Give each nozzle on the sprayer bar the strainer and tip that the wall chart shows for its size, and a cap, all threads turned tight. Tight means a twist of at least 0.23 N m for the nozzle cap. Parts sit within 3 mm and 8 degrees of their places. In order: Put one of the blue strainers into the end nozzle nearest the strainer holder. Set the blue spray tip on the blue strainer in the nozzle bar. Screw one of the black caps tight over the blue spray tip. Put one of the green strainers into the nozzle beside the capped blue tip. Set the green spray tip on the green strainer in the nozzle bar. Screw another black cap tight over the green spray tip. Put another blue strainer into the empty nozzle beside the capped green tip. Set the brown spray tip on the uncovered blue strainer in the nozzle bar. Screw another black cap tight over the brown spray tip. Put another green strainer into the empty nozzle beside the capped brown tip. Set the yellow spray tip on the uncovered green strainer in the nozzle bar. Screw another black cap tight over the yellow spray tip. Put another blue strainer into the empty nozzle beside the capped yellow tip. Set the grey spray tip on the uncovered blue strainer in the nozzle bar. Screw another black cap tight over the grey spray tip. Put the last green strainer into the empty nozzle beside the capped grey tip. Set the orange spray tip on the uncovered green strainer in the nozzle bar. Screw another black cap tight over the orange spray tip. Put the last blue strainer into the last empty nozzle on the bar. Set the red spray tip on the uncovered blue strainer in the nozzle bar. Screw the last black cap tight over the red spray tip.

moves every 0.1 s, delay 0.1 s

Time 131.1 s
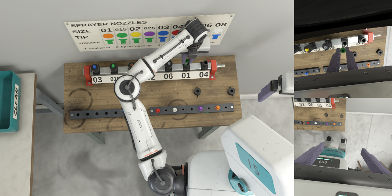C575 R595731306500600500600500493128e653700274 L536813369500600499600500504018e479751321

L500509502
hold
hold
hold
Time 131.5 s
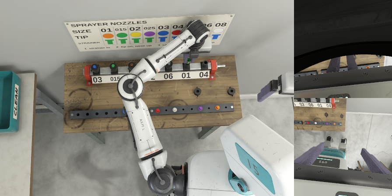C575 R595731306500600500600500493128e653700275 L537817370500600500600500504018e480753322

L500503500
L500508500
L500513500
L500516500
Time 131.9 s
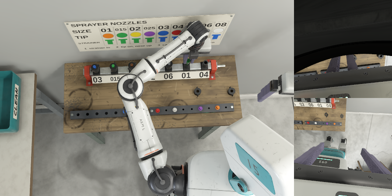C575 R595731306500600500600500493128e653700275 L537819370500600500600500504018e480754322

L500517499
L500516500
L500509501
L500503500
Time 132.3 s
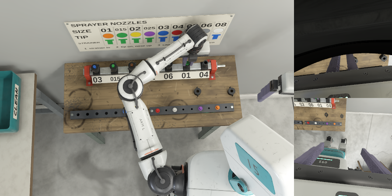C575 R595731306500600500600500493128e653700275 L537826370500600500600500504018e480757322

hold
hold
L500500500500500500510
L500500500500500500508
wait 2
